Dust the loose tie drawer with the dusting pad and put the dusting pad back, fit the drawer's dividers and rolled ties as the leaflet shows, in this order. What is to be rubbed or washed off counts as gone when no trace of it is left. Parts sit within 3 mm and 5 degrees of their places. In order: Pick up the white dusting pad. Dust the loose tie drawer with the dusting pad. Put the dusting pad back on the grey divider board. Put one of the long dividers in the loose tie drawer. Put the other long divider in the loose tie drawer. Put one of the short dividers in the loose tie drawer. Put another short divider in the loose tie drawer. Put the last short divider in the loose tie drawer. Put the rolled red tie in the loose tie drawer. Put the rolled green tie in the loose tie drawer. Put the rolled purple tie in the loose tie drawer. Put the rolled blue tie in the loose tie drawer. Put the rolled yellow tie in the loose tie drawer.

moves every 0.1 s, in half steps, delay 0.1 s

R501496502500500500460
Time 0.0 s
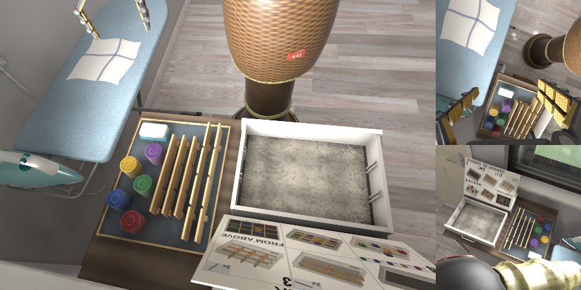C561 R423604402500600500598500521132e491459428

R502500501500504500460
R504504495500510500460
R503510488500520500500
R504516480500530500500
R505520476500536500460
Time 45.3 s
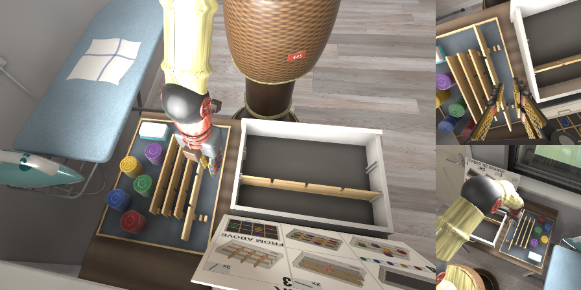C561 R476650317500600500593500462023e504494370

R455500512499472502500
R469500506499480502500
R482502503500488500500
R493504504500494500500
R497504503
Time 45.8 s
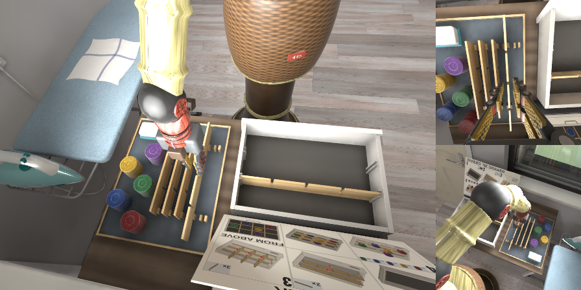C561 R467651318500600501598500481023e498496371

hold
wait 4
R503496503
hold
hold
hold
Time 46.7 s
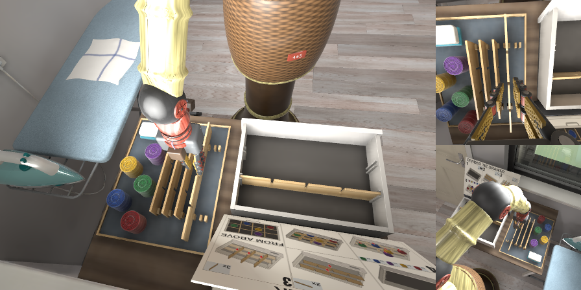C561 R467652318500600501598500481023e497496371

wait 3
R501514498
R500532494499500502500
R500548494
R500550494
R502548501
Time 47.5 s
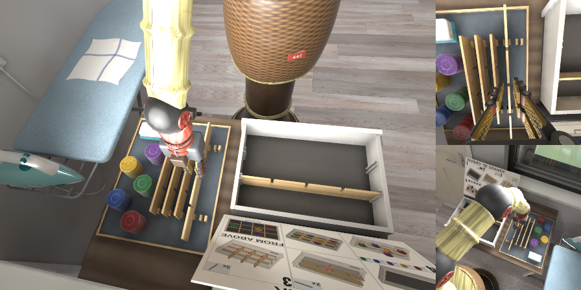C561 R466659317500600501598501481023e496502368

R501540502
R501522504
hold
hold
R503496503498498499477
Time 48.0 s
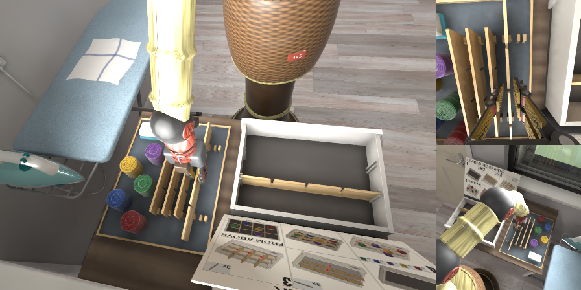C561 R466667317499600501598501481023e495508366

hold
R501498502500500500500
hold
hold
hold
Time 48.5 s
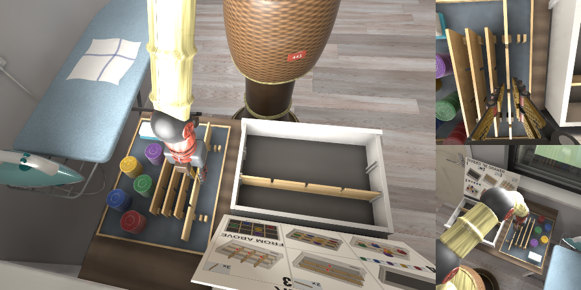C561 R466667317500600500598500482017e495509366

hold
hold
hold
hold
hold
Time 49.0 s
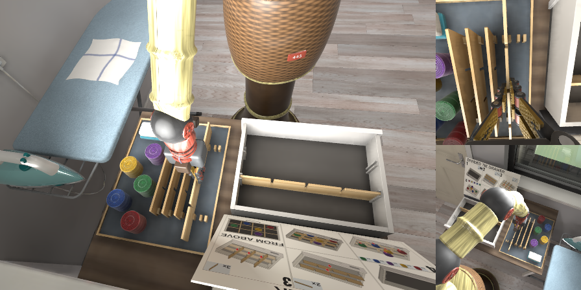C561 R466667317500600500598500482006e495508366

hold
R501478502
R501456502
R502430501
R503414503
R512402503500506500500
R526404503500514500500
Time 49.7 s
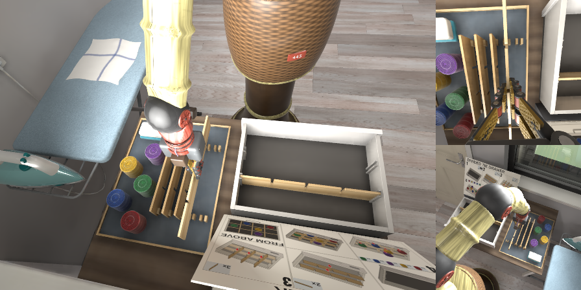C561 R466658317499600500598501482006e497499370

R546434505500524500500
R562468508502534501500
R569492512502538499500
R568494509501538498500
R570496510500538500500
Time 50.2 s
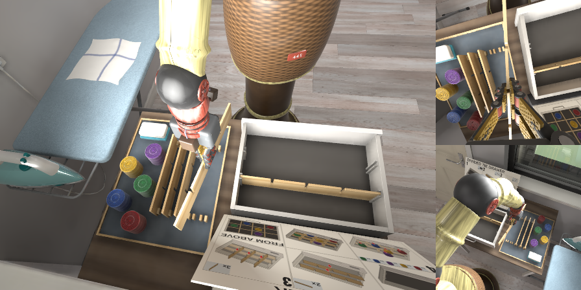C561 R478642318499600500592502460006e506487374

R569496512500538500500
R571496512500538500500
R570496510499538498500
R572496510499538498500
R569496512501538498500
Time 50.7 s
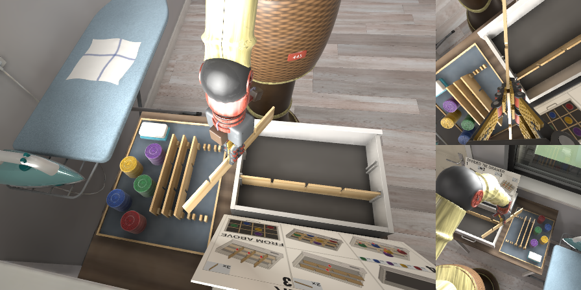C561 R496642320498600500573501431006e516484374

R569496512500538500500
R570496510500538500500
R570496510498538499500
R571496512501538498500
R569496512501540498500
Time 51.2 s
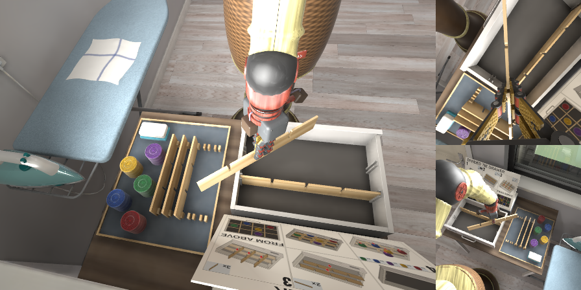C561 R514642322498600500545501411006e526482374

R571494508501540498500
R570496510499538498500
R569498512498538499500
R569498512500538500500
R568496511501536498500
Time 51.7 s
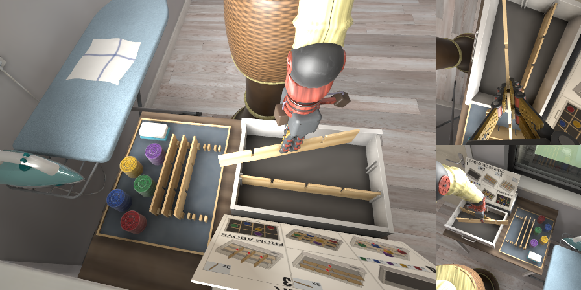C561 R532642324499600500512501401006e536480375

R562500510501534498500
R552504509501528498500
R534510506500520500500
R520512504498512499500
R507512504
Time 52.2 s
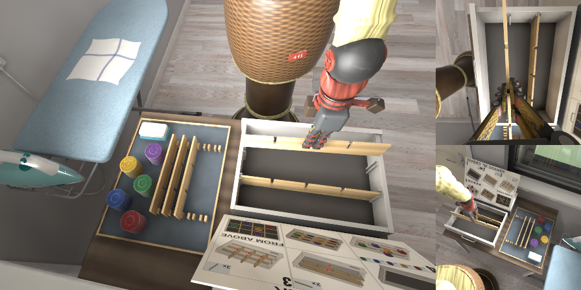C561 R546643326499600501486501401006e545481375

R501508502
R499502502
hold
hold
hold
hold
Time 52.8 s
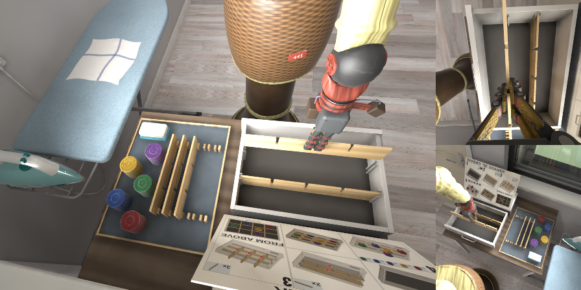C561 R547646326499600501482500402006e546483374

hold
R496498501
hold
R498498501500502500500
R499496502
R499496502500500500500
hold
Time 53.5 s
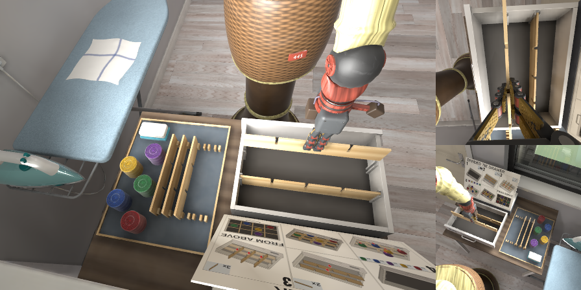C561 R547646326499600501481500402005e545483373

hold
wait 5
R499506502
R501518502
R501526502
R500526500498500499500
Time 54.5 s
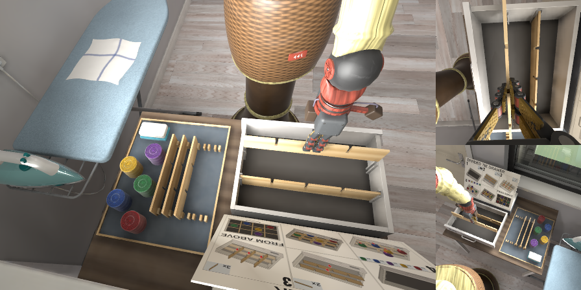C561 R547649326499600501482501402006e546484372

R499530502
R499532504
R499536502
R498540501
R498540501
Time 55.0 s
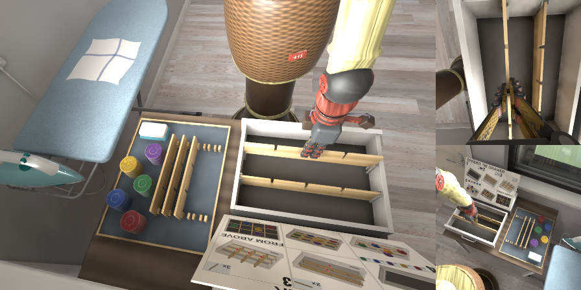C561 R547658326499600501482500402006e546491368

R499536502
R499528502
R499520502
R499510502
hold
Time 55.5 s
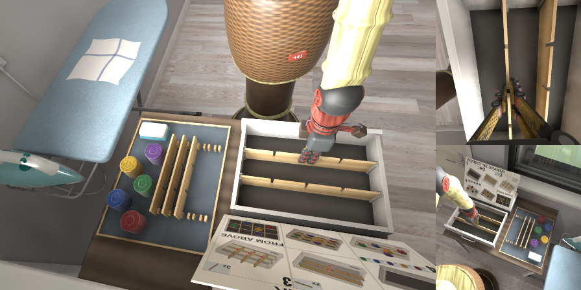C561 R547666326499600500482500402005e546499363

hold
R499496502
hold
hold
hold
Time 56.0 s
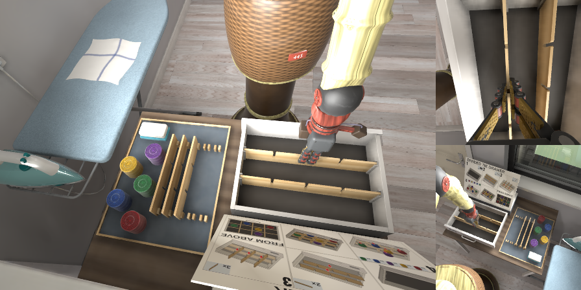C561 R547666326499600500482500402006e546499363

R499498502500500500514
hold
hold
hold
hold
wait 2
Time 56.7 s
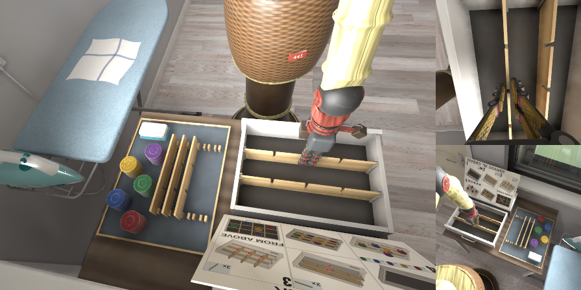C561 R547667326499600500482500402019e546499363

hold
R499490502
R499478502
R498458501
R497438503
R485428502501492498500
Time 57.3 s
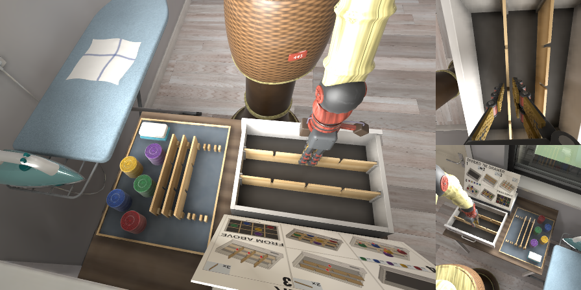C561 R547663326499600500482500402020e546496365

R460436501501480498500
R434454498500468500503
R422476496502462501503
R420492496502460501503
R420500497502460501503
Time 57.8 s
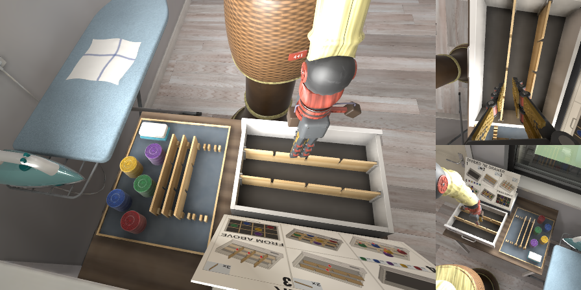C561 R536650325500600500501500400020e538486371

R420498496499460502503
R422496496499460502500
R421496498499460502500
R421496498500462500500
R422496496500462500500
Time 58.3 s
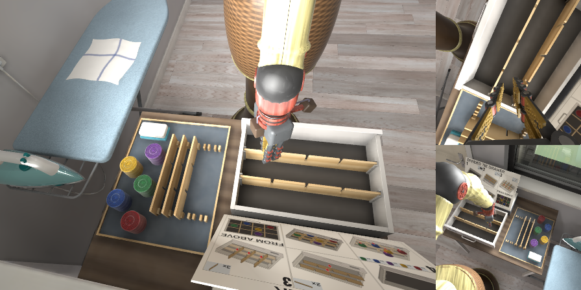C561 R515650324500600501536500407023e525487371

R422496496499460502500
R424498497499460502500
R425498499499460502500
R424496497499460502500
R422494496499460502500
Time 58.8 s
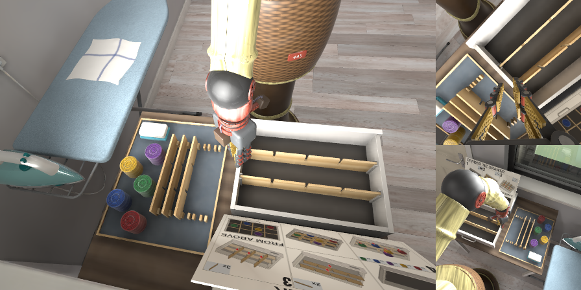C561 R495650323501600501566500425023e513489372

R421496498499462502500
R423498499499462502500
R424496497499460502500
R424496497499460502500
R428496498499462502500
